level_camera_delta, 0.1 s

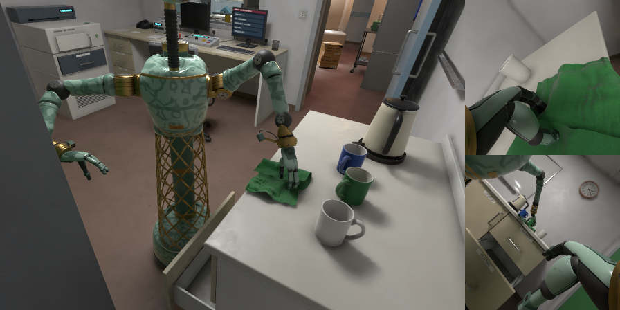R -431 580 709, 54 83 -16, 79 -56 -25, 81, tips 13 -11 103, 18 89 104, 4 89 105. L 208 548 676, 1 100 0, -32 0 95, 43, tips 13 -12 104, 17 -68 105, 4 -68 105. Camera 1440, 3 56 83, 100 -6 0

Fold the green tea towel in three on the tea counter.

R500500500500500500499t500500500i500500500m500500500 L499503502500500500534t500520499i501484499m499484499
